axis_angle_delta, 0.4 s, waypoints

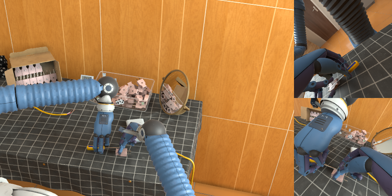R 708 -272 641, -10 49 -87, 98 19 -1, 13, tips 15 19 145, 15 61 142, 6 33 83, -8 23 71. L 687 -194 640, 0 3 -100, 98 19 0, 11, tips 15 -28 145, 24 -55 143, 7 -52 142, -9 -36 58. Camera -521 -616 1936, 76 15 -64, 23 -97 3

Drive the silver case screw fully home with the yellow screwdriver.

right position: 0.3 -0.1 0.0; rotation: -0.55 -0.84 0.06 0.1; gripper: 1.7; thumb: -0.4 -0.3 0.0; index: 0.0 0.0 0.0; middle: 0.1 0.2 -0.2; ring: 0.0 0.1 -0.1
left position: 0.4 -1.7 0.0; rotation: 0.95 0.22 -0.20 0.3; gripper: 0.0; thumb: 0.3 -2.7 -0.3; index: -0.4 1.6 -0.7; middle: -0.1 1.2 -0.7; ring: 0.0 0.1 0.0
